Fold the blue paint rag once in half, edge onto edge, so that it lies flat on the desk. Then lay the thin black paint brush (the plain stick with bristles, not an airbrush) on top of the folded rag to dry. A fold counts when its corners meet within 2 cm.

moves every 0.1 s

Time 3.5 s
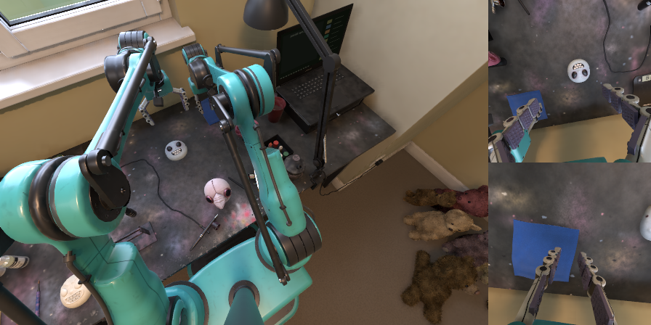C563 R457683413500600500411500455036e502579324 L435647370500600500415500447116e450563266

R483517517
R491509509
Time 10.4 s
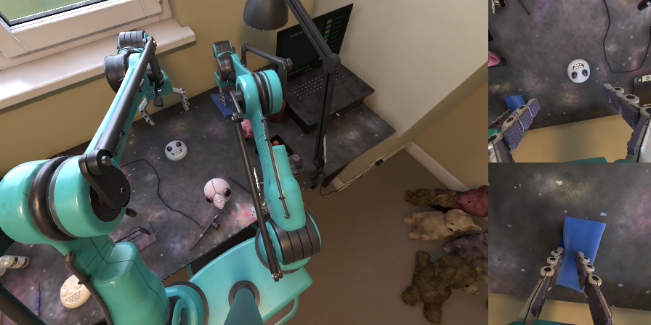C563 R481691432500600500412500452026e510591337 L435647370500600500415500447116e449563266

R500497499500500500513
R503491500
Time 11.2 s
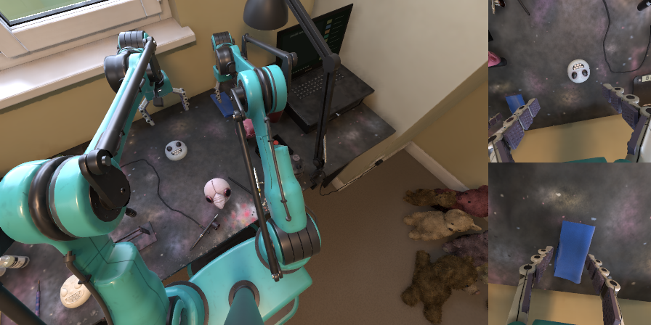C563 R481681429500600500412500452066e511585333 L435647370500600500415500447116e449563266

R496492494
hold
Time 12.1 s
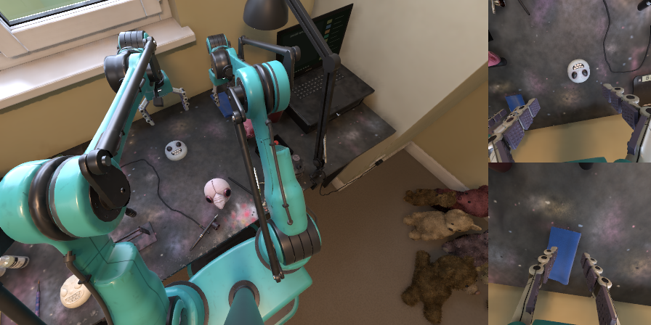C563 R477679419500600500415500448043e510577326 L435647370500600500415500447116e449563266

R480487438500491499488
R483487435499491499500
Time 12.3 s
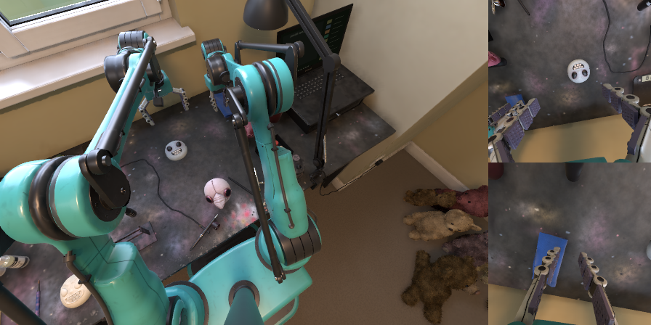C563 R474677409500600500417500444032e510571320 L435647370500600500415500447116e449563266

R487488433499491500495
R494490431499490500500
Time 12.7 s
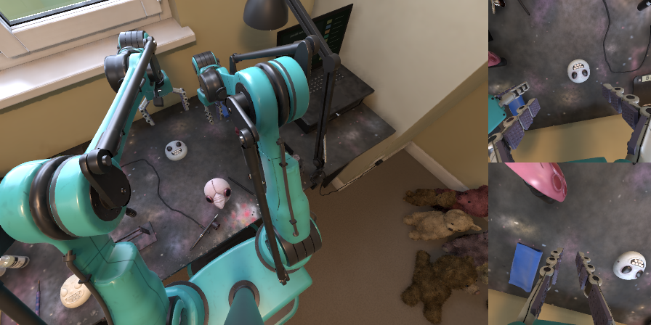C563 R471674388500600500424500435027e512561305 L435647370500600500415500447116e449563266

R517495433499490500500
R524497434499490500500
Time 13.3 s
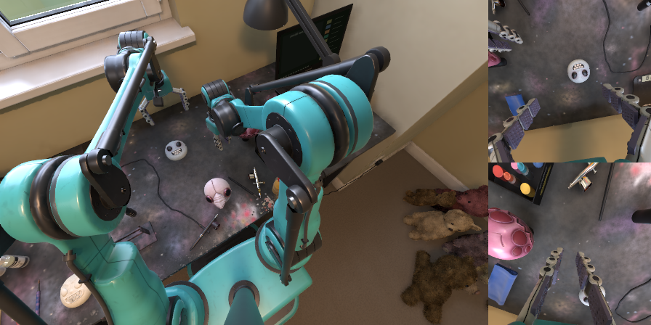C563 R481673359500600501434501425027e523551282 L435647371500600500415500447116e449563267

R529513439499493499500
R528519440
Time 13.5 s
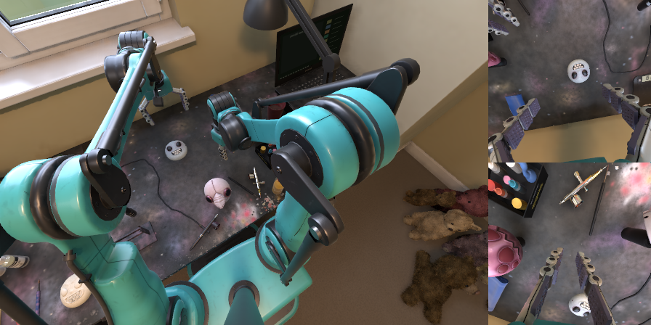C563 R487675346500600501439501421027e526550276 L435647371500600500415500447116e449564267

R527523443499498500500
R524526448
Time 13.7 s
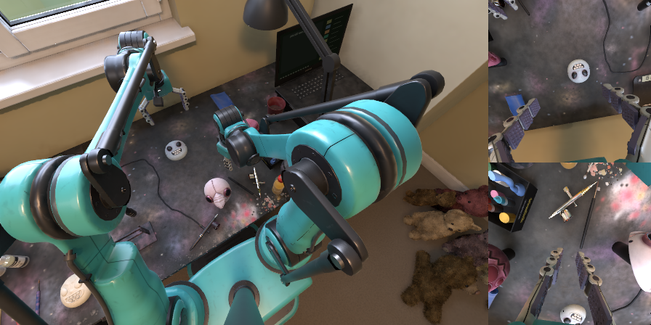C563 R492679337500600501440501420027e528550271 L435647371500600500415500447116e449564267

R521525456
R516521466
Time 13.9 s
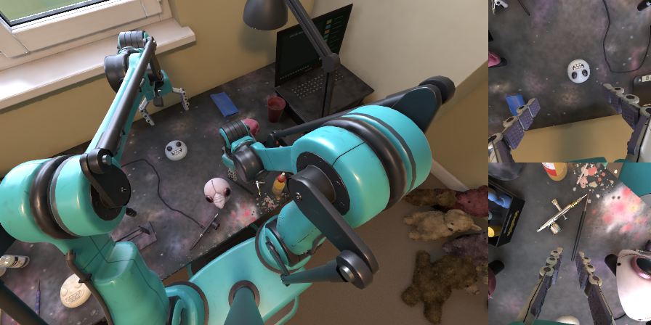C563 R495684329500600500440500420027e529550270 L435647371500600500415500447116e449564267

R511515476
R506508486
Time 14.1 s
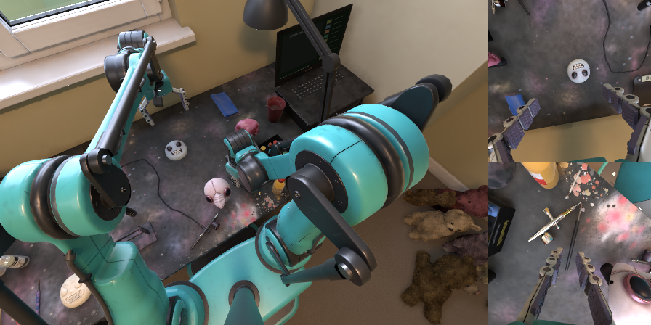C563 R498687324500600500440500420027e529550271 L435647371500600500415500447116e449564267

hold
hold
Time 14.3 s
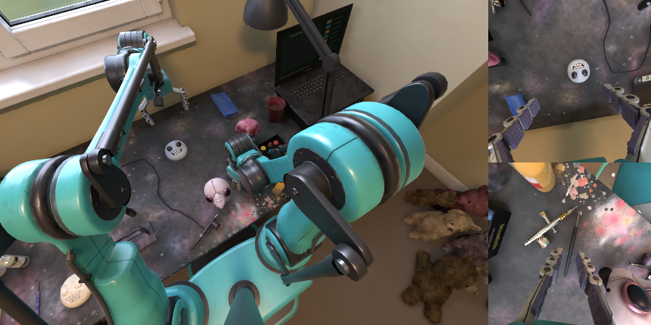C563 R498688323500600500440500420027e528550272 L435647371500600500415500447116e449564267

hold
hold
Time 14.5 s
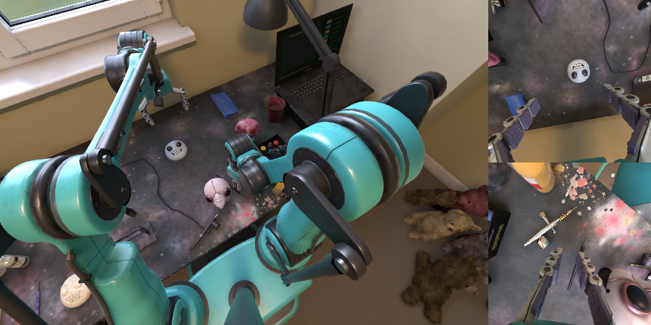C563 R498688323500600500440500420027e528550272 L435647371500600500415500447116e449564267

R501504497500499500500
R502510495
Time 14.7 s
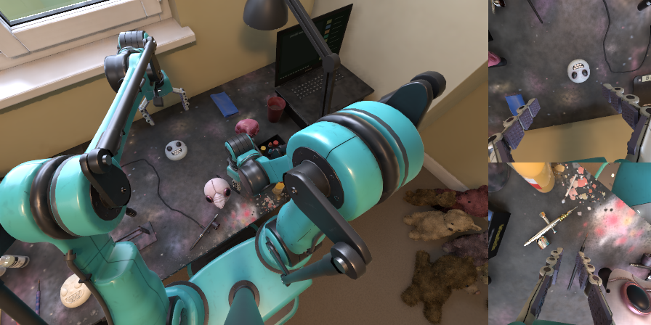C563 R498689323500600500441500420027e528550272 L435647371500600500415500447116e449564267

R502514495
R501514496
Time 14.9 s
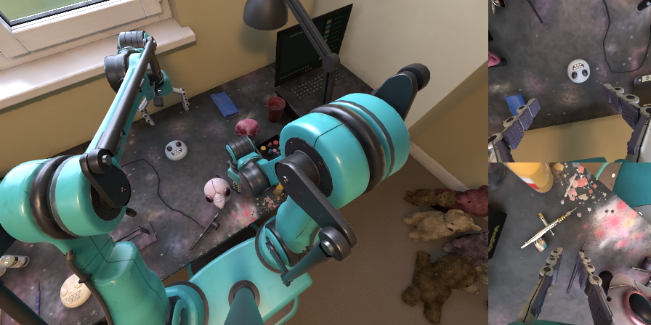C563 R499691322500600500441500419027e526550276 L435647371500600500415500447116e449564267

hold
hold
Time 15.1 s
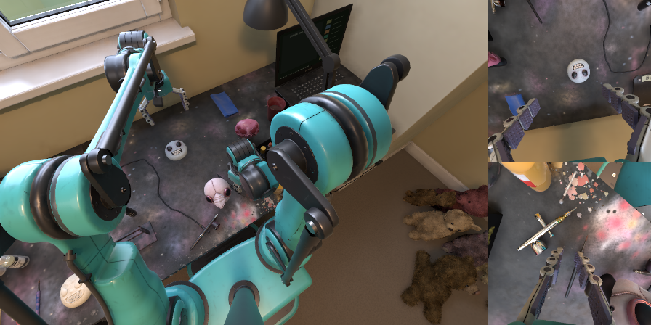C563 R499693322500600500441500419027e524551279 L435647371500600500415500447116e449564267

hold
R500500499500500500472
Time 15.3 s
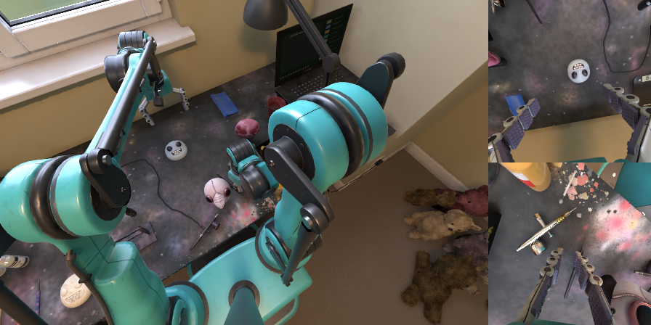C563 R499693322500600500441500419026e523551280 L435647371500600500415500447116e449564267

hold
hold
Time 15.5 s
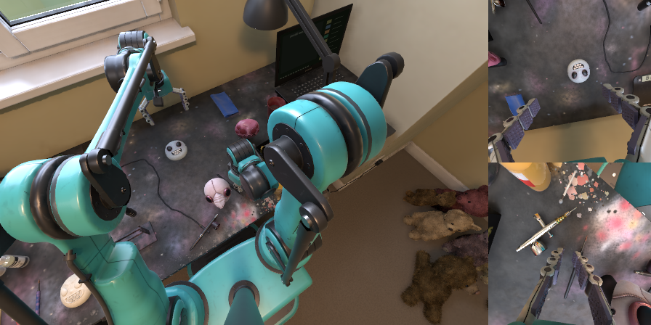C563 R499694322500600500441500419021e523551280 L435647371500600500415500447116e449564267

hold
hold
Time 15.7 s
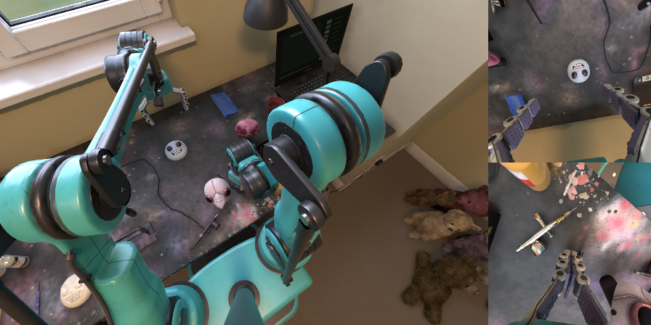C563 R499694322500600500441500419000e523551280 L435647371500600500415500447116e449564267

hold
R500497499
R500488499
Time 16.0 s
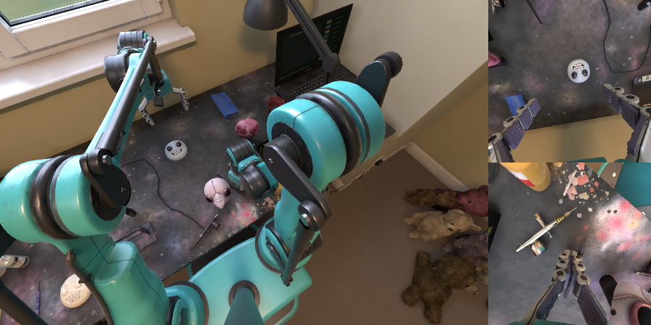C563 R499694322500600500441500419000e523551280 L435647371500600500415500447116e449564267

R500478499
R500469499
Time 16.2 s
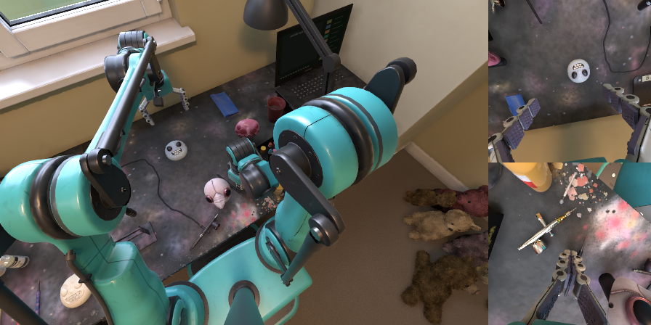C563 R499691322500600499441500419000e526550275 L435647371500600500415500447116e449564267

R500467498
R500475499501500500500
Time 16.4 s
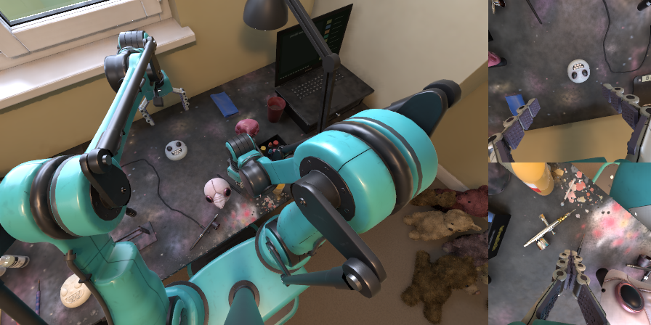C563 R499687322500600499441499419000e531549267 L435647371500600500415500447116e449564267

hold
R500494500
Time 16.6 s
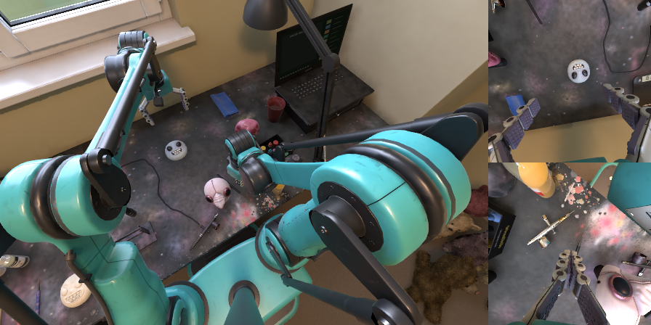C563 R499683322500600500441500419000e534549262 L435647371500600500415500447116e449564267

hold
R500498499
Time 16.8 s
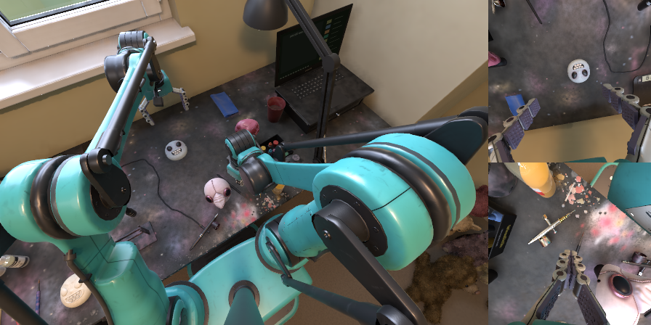C563 R499683322500600500441500419000e534550262 L435647371500600500415500447116e449564267

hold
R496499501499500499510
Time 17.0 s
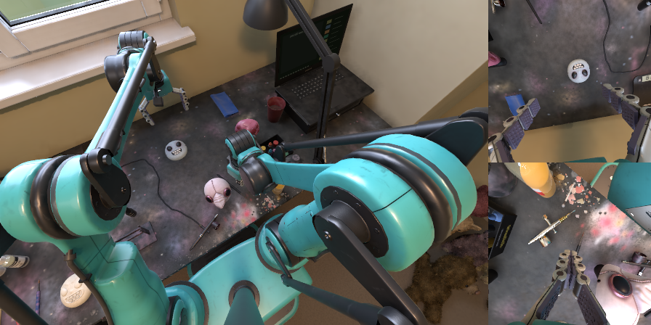C563 R499683322500600500441500419000e534550262 L435647371500600500415500447116e449564267

R490500507497501496500
R480501514495503493525
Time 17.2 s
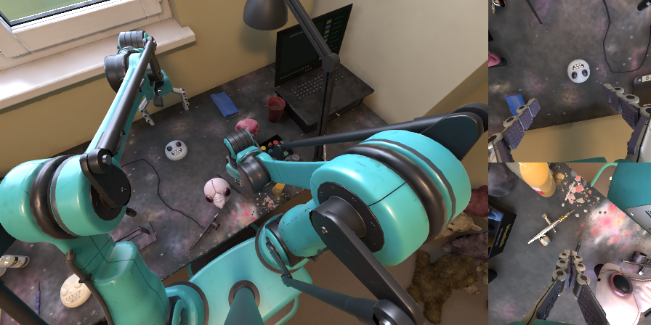C563 R498683323501600499441500419000e533549264 L435647371500600500415500447116e449564267

R470503521493505490500
R463507522492505490518
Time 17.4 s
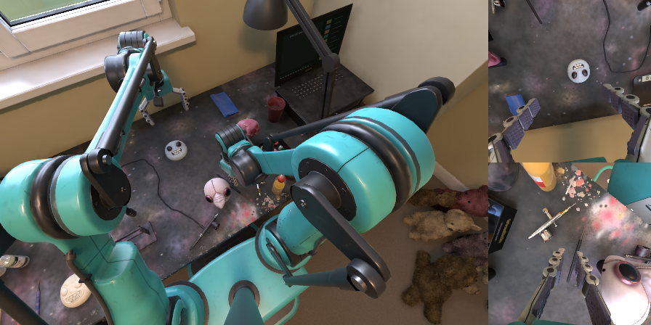C563 R494683326506600495439500421025e528550272 L435647371500600500415500447116e449564267

R460511518494504492500
R464513512
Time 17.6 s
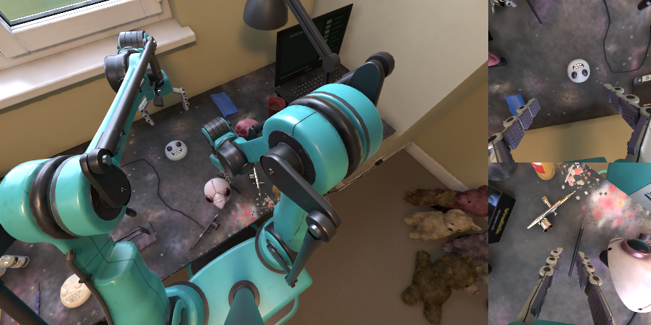C563 R487685329512599491437500422027e520551281 L435647371500600500415500447116e449564267

R472512505
R482508501
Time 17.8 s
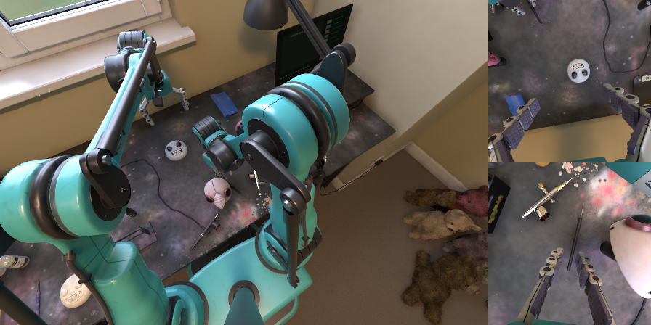C563 R482687331514599490436501423027e516553286 L435647371500600500415500447116e449563266

R490504500
hold
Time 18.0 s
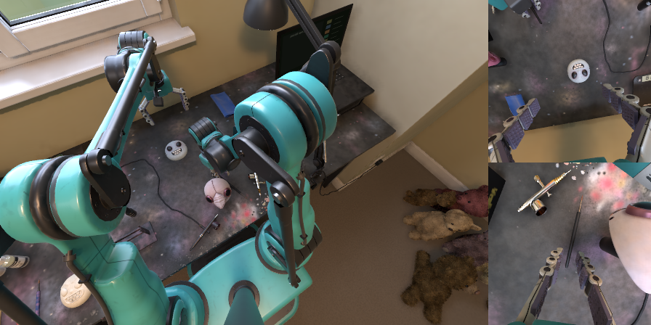C563 R480689331514599490436501423027e514554287 L435647371500600500415500447116e449563266

hold
hold
R500499499
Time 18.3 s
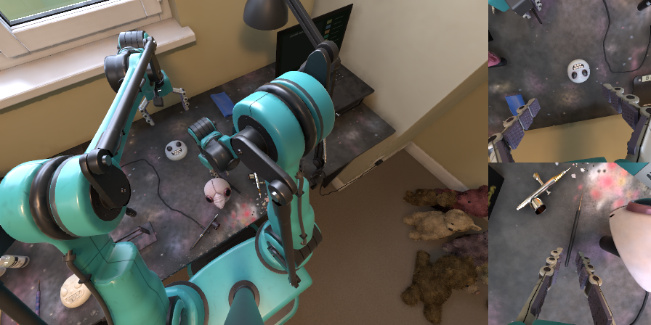C563 R479689331513599490436501423027e513554287 L435647371500600500415500447116e449563267

R499501499
R498503499499501500500
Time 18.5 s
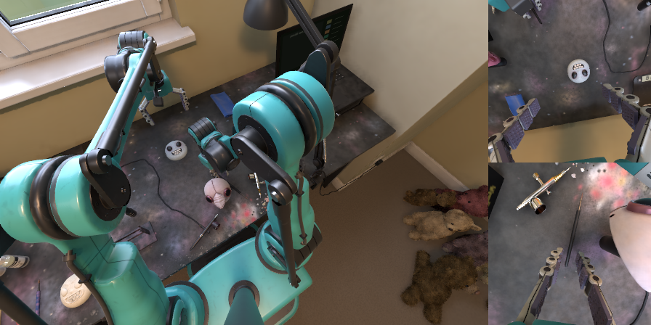C563 R479689331513599490436500423027e513554288 L435647371500600500415500447116e449563267

R498505500
R498505500
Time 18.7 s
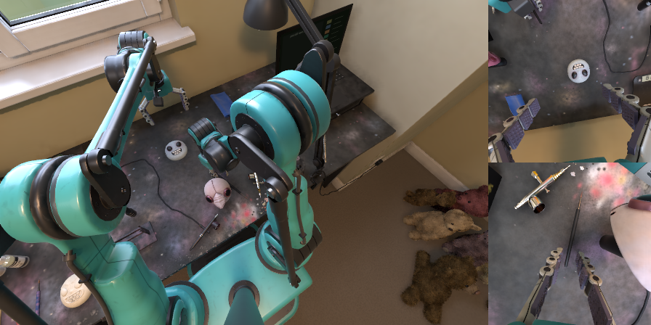C563 R479690331513599489436500423027e512555289 L435647371500600500415500447116e449563267

R499506500500501500500
R499505499
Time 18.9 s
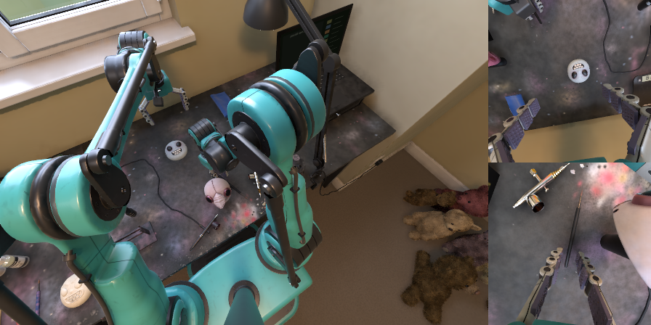C563 R479691331513598489436500424027e511555290 L435647371500600500415500447116e449563267

R499506499
R500506499
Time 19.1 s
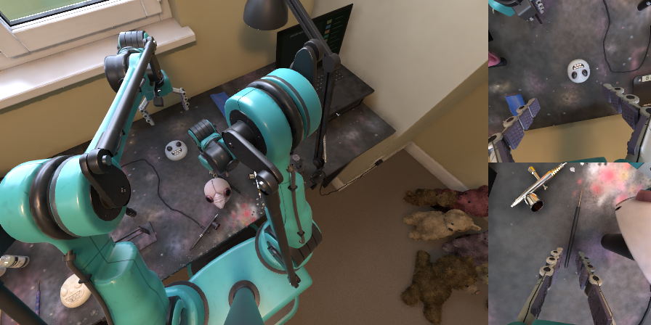C563 R479692331513599489435500424027e510556291 L435647371500600500415500447116e449563267

R500506499
R500506499
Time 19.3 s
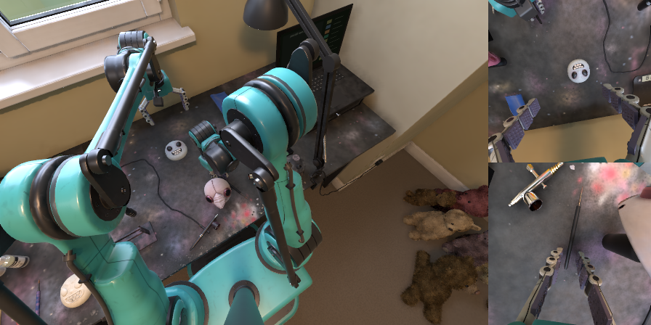C563 R479694331513599489435500424027e509556292 L435647371500600500415500447116e449563267

R500506499
R500499499
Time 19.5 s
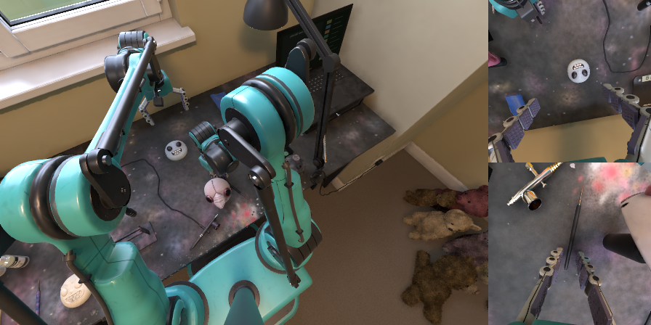C563 R479694331513599489435500424028e509557293 L435647371500600500415500447116e449563267

hold
hold
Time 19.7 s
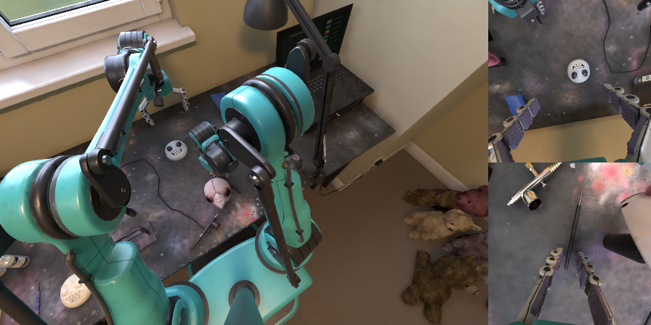C563 R479694331513599489435500424027e509557293 L435647371500600500415500447116e449564267

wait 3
R500499499500500500472
hold
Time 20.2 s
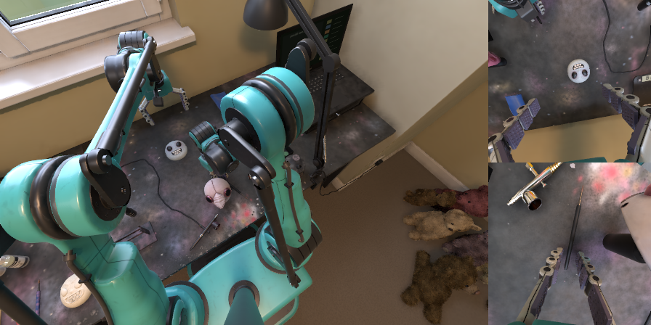C563 R479694331513599489435500424027e509557293 L435647371500600500415500447116e449563267

hold
hold
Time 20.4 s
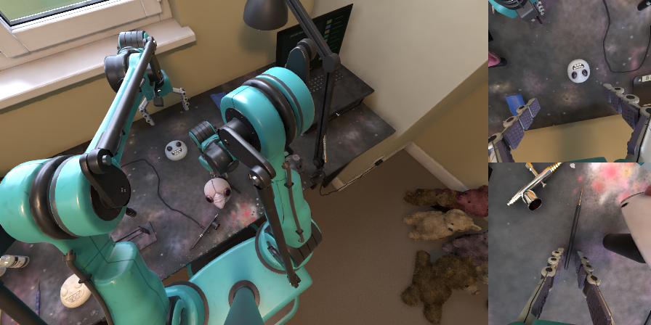C563 R479694331513599489435500424014e509557293 L435647371500600500415500447116e449563267

hold
R500498499
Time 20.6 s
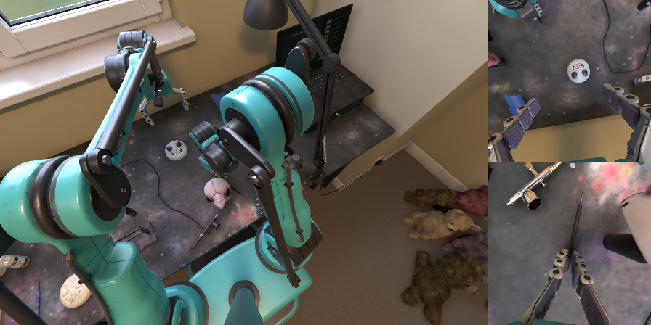C563 R479694331513598489435500424007e509557293 L435647371500600500415500447116e449563267

hold
R499492500
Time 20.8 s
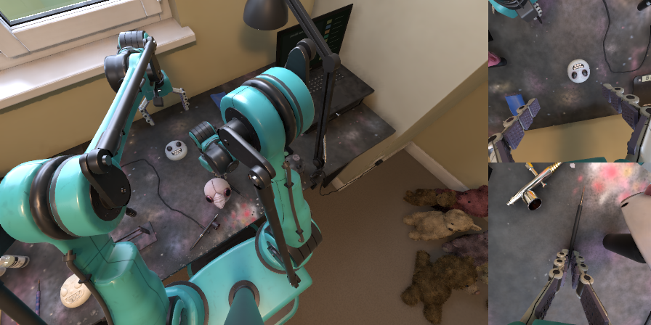C563 R479694331513599489435500424006e509557293 L435647371500600500415500447116e449563267

R497482501
R496472503
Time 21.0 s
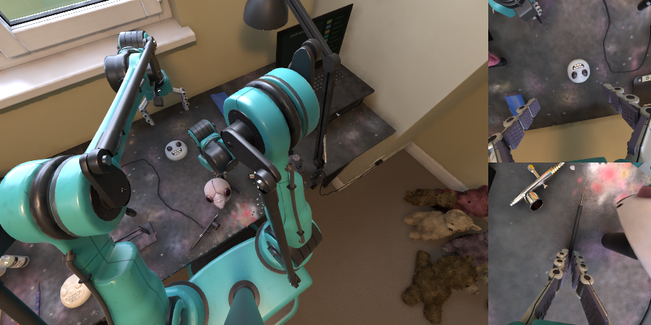C563 R478691331513598489435500424006e510556291 L435647371500600500415500447116e449563266

R495466504
R496471503
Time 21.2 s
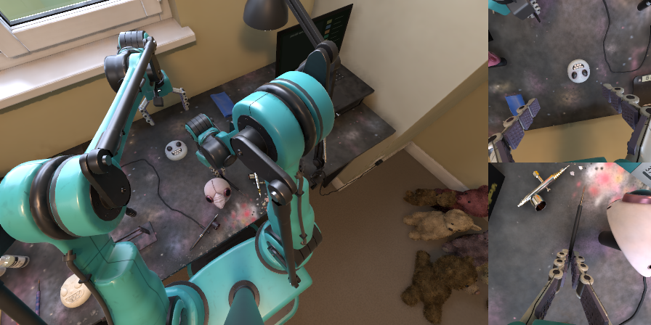C563 R477687332513598489435500424006e513554288 L435647371500600500415500447116e449563267

R497481501
hold
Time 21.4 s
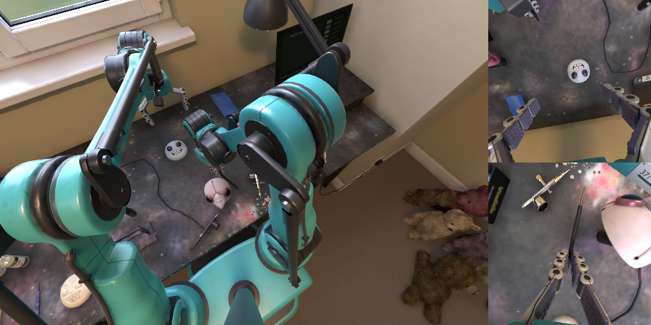C563 R477683333513598489435500424006e515553285 L435647371500600500415500447116e449563267

hold
hold
R500498501
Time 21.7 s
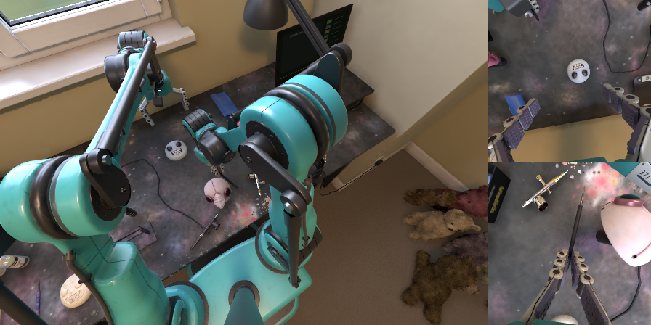C563 R477683333513598489435500424006e516553284 L435647371500600500415500447116e449564267

R499494508501502500500
R498490519501504500500
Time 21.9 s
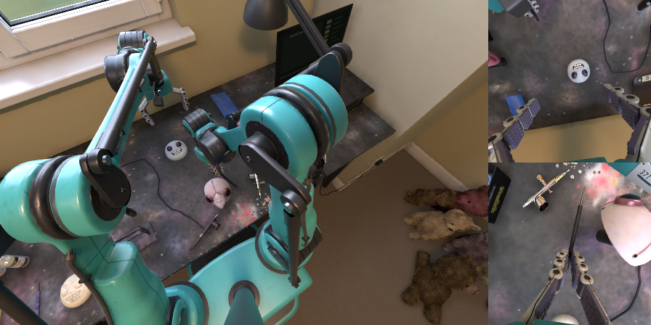C563 R477682333513599489435500424006e516553285 L435647371500600500415500447116e449563267

R496484533501506500500
R495481546501508501500
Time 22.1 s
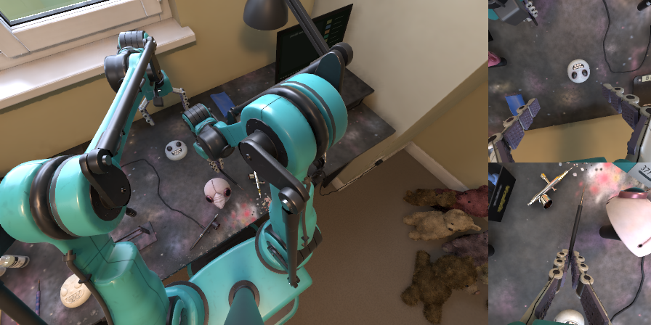C563 R476680338513599489433500426006e516553286 L435647371500600500415500447116e449563267

R493480556501510501500
R491481562501512501500
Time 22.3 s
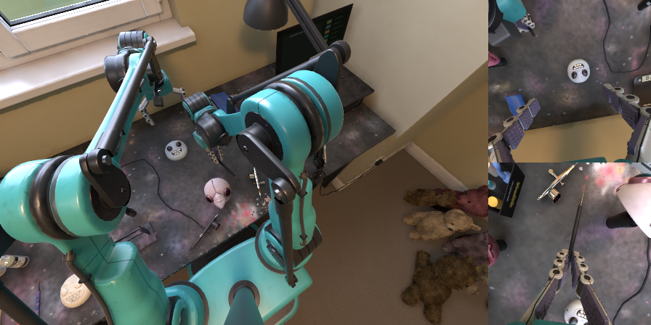C563 R475677347511599488429500430006e515554289 L435647371500600500415500447116e449563267

R489485565502512500500
R488489566502512500500
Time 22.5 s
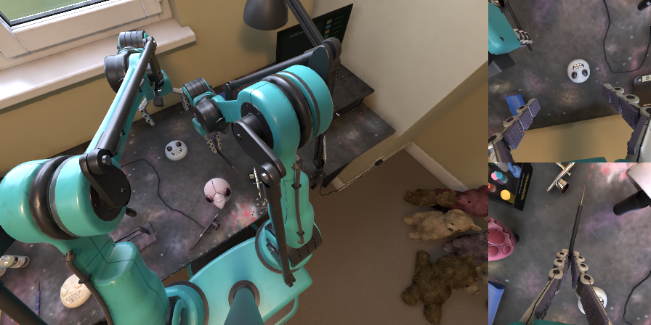C563 R473675357510599487424499435006e514556293 L435647371500600500415500447116e449563266

R488494567502512500500
R488497567502512501500
